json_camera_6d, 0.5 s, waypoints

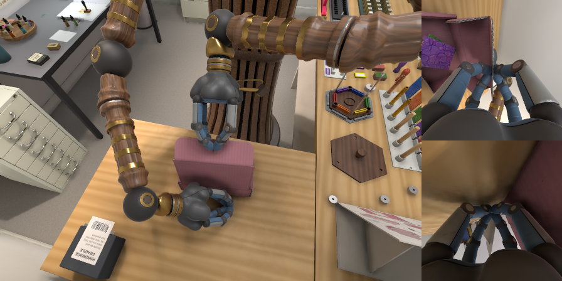R 52 211 689, 79 20 58, 49 -77 -40, 4, tips 0 -13 178, 12 -1 177, 0 11 178, -12 0 178. L 7 11 553, -7 99 13, 61 15 -78, 4, tips 0 13 174, 11 0 174, 1 -11 174, -11 1 174. Base. Camera 728, -5 -53 -85
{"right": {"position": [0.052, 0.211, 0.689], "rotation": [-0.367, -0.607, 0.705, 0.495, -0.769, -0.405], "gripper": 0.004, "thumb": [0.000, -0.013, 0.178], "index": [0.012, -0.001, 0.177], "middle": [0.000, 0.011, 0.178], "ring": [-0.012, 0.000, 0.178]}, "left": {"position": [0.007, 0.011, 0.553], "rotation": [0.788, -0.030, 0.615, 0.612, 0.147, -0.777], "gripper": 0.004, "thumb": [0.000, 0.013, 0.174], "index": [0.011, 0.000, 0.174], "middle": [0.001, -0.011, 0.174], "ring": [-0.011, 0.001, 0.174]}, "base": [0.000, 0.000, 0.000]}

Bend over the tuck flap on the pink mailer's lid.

{"right": {"position": [0.052, 0.211, 0.689], "rotation": [-0.364, -0.609, 0.705, 0.497, -0.767, -0.406], "gripper": 0.000, "thumb": [0.000, -0.011, 0.177], "index": [0.010, 0.000, 0.176], "middle": [0.000, 0.009, 0.177], "ring": [-0.010, 0.000, 0.177]}, "left": {"position": [0.009, 0.035, 0.585], "rotation": [0.778, 0.088, 0.622, 0.623, 0.019, -0.782], "gripper": 0.000, "thumb": [0.000, 0.010, 0.173], "index": [0.003, 0.000, 0.169], "middle": [0.000, -0.003, 0.169], "ring": [-0.003, -0.005, 0.170]}, "base": [0.000, 0.000, 0.000]}
